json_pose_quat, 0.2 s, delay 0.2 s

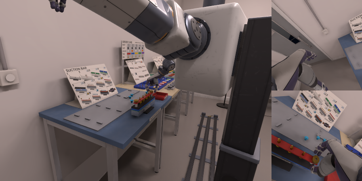R 458 -243 959, -1 11 -99, 99 15 0, 39, tips 15 20 125, 24 74 125, 6 74 126, -10 41 63, -22 39 56. L 353 353 1378, 0 0 -100, -88 -48 0, 96, tips 15 12 123, 21 -106 124, 4 -106 125, -13 -107 122, -28 -104 102. Base. Camera -115 624 1257, 62 -74 -28, -77 -64 1
{"right": {"position": [0.458, -0.243, 0.959], "rotation": [0.039, -0.653, -0.756, -0.036], "gripper": 0.039, "thumb": [0.015, 0.020, 0.125], "index": [0.024, 0.074, 0.125], "middle": [0.006, 0.074, 0.126], "ring": [-0.010, 0.041, 0.063], "little": [-0.022, 0.039, 0.056]}, "left": {"position": [0.353, 0.353, 1.378], "rotation": [0.000, 0.860, -0.510, 0.001], "gripper": 0.096, "thumb": [0.015, 0.012, 0.123], "index": [0.021, -0.106, 0.124], "middle": [0.004, -0.106, 0.125], "ring": [-0.013, -0.107, 0.122], "little": [-0.028, -0.104, 0.102]}, "base": [0.000, 0.000, 0.000]}

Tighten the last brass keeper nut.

{"right": {"position": [0.457, -0.239, 0.969], "rotation": [0.040, -0.651, -0.757, -0.036], "gripper": 0.044, "thumb": [0.015, 0.018, 0.125], "index": [0.024, 0.076, 0.125], "middle": [0.006, 0.076, 0.126], "ring": [-0.010, 0.040, 0.066], "little": [-0.021, 0.040, 0.059]}}
